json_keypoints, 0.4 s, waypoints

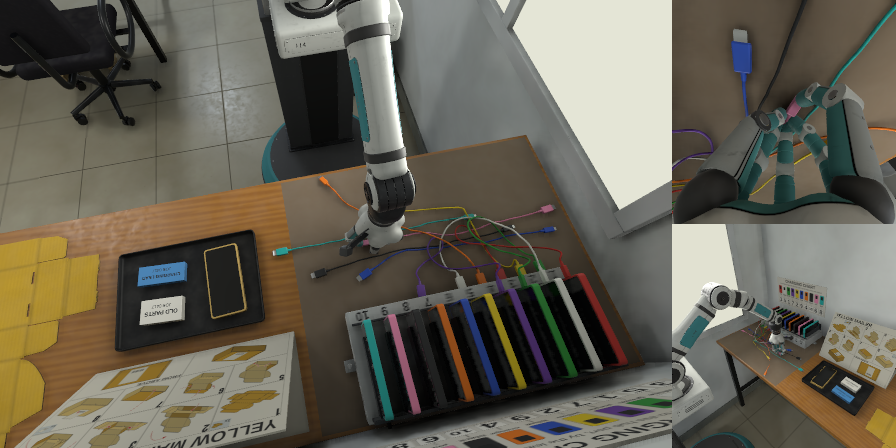R 672 32 838, 0 -1 -100, -92 39 -1, 2, tips 0 -7 148, 34 -11 146, 8 8 146, -3 8 151, -8 -1 151. Base. Camera 929 -98 1599, -38 6 -92, 20 98 -2
{"arm": {"points": [671.5, 33.4, 958.4, 682.0, 27.8, 838.5, 661.9, 36.4, 838.3], "thumb": [0.0, -7.3, 148.3], "index": [34.0, -11.2, 145.5], "middle": [7.7, 8.1, 146.4], "ring": [-2.8, 7.8, 150.9], "little": [-7.9, -1.3, 150.8]}, "base": [0.0, 0.0, 0.000]}

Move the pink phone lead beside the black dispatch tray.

{"arm": {"points": [671.8, 39.1, 960.8, 680.0, 27.9, 841.2, 661.6, 35.7, 840.9], "thumb": [0.0, 5.5, 141.1], "index": [25.6, -8.6, 142.8], "middle": [-0.7, -0.7, 139.9], "ring": [6.8, -9.8, 140.8], "little": [12.1, 3.9, 140.5]}, "base": [0.1, 0.0, 0.000]}
